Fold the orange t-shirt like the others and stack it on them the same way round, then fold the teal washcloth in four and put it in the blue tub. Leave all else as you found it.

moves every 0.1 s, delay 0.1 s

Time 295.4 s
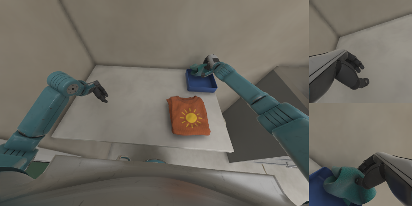C556 R584610397505582556507443582007t512537623i522557625m505560626e596574281 L430615334530595493534482408030t515476624i521431625m504431625e388591256 E505556

R500507491
R500506493
R499506494
R499504495501500500500
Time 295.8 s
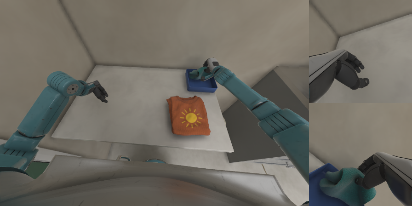C556 R584613394505582556507443582007t512537623i522557625m505560626e598577277 L430615334530595493534482408030t515476624i521431625m504431625e388591256 E505556

hold
R500500499
hold
hold
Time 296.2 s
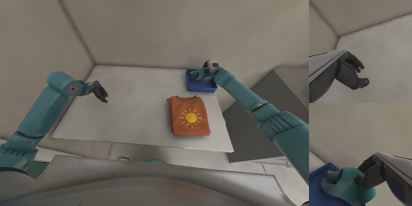C556 R583614393505582557507443582007t512537623i522557625m505560626e598578276 L430615334530595493534482408030t515476624i521431625m504431625e388591256 E505556

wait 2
R500502498499500500500
R499505495498500500500
R499507494497500501500
R499507493496500501500
R499507493496500500500
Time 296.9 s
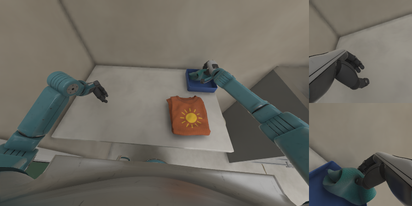C556 R583616391504584554507446584007t512537623i522557625m505560626e600578275 L430615334530595493534482408030t515476624i521431625m504431625e388591256 E505556

R499507493497500500500
R500507493497500500500i498489496
R500505495497500500500
R499503497
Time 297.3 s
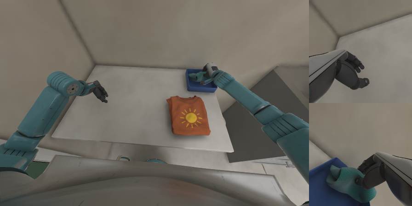C556 R583618388504586551507449586007t512536623i522557625m505560626e601578274 L430615334530595493534482408030t515476624i521431625m504431625e388591256 E505556

R499501499
hold
hold
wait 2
R500502498498500501500
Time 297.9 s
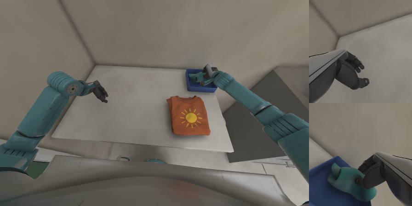C556 R583619387504587549507450587007t511536623i521557625m505560626e601578274 L430615334530595493534482408030t515476624i521431625m504431625e388591256 E505556

R499504495496500501500
R499506493495500500500
R499507493494501500500e504493502
R499508493493500501500
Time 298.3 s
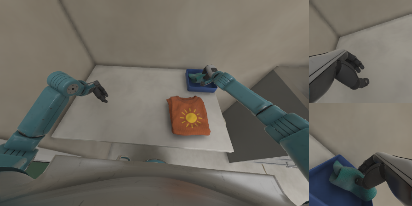C556 R582621385504589545507454589007t511536623i521557625m505560626e602577273 L430615334530595493534482408030t515476624i521431625m504431625e388591256 E505556

R499508493492500501500
R499509494492500501500
R500508494492500500500
R500507495492500500500
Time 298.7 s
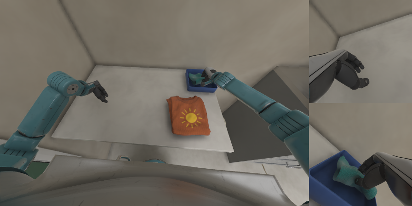C556 R582625382503593536508464593007t511536624i521557625m505560625e603574275 L430616335530595493534482408030t515476624i521431625m504431625e388591256 E505556

R500506497493500501500m500493497
R499506498494500501500t505518494
R499504498495500500500
hold
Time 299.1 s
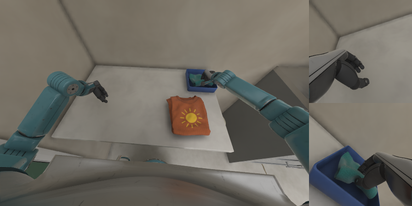C556 R582628380502597525508475596007t511535624i521556625m505559625e602572277 L430616334530595493534482408030t515476624i521431625m504431625e388591256 E505556

Ri499489496
hold
hold
R500500501t505517495i500491497m500494498
Rt505509498i500497499m500498499
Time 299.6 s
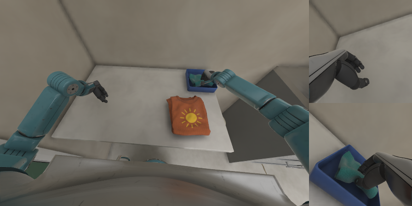C556 R582628379502597524508476597007t511535624i520556625m505559625e602572277 L430616334530595493534482408030t515476624i521431625m504431625e388591256 E505556

R501499501t504500500i500504500m499502500
R501498501t504498500i500504500
Rt504494500i500507500m500505500
R500499501t503497500i500504500m500502500
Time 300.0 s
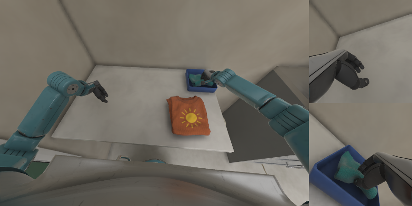C556 R582628380502597524508476597015t514531625i521561625m504562625e602572277 L430616334530595493534482408030t515476624i521431625m504431625e388591256 E505556

R500499502t502494500i500507500m500506500
R500498502t500497500i500503500m500502500
Rt499496500i500504500m500504500
R500499501
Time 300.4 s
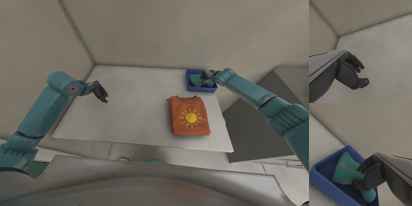C556 R582627381502597524508476597024t516527625i521567625m504566625e602571278 L430616334530595493534482408030t515476624i521431625m504431625e388591256 E505556

R500499501t499497500i500503500m500504500
R500499501t500498500m500502500
R500499501t500496500i500503500m500504500
R500498501t500498500m500502500
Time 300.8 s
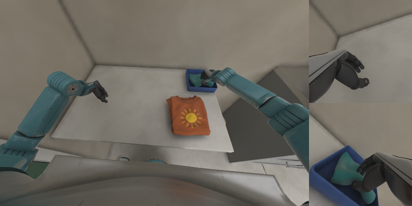C556 R582627381502597524508476597031t515524625i521570625m504570625e602571278 L430616334530595493534482408030t515476624i521431625m504431625e388591256 E505556

R500498501t500496500i500504500m500504500
R500498501t500498500i500502500m500502500
R500496500t500497500i500503500m500503500
R500493499
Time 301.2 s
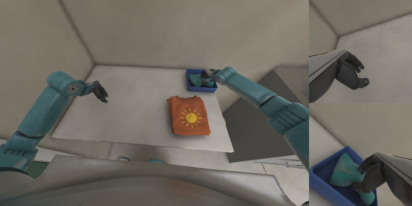C556 R582626381502597524508476597038t515520625i521573625m504573625e602571278 L430616334530595493534482408030t515476624i521431625m504431625e388591256 E505556

R500490499t500497500i500503500m500503500
R500489498
R500487497t500497500i500502500m500502500
R500485497501500500500i500502500m500502500
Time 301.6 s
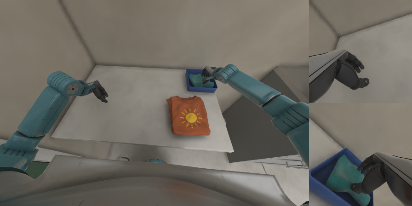C556 R582621380502597524508476597044t515517625i521577625m504577625e604569278 L430616334530595493534482408030t515476624i521431625m504431625e388591256 E505556

R500484497
R501484496
R501484495501500500500
R502484495t501499500i500501500m500501500
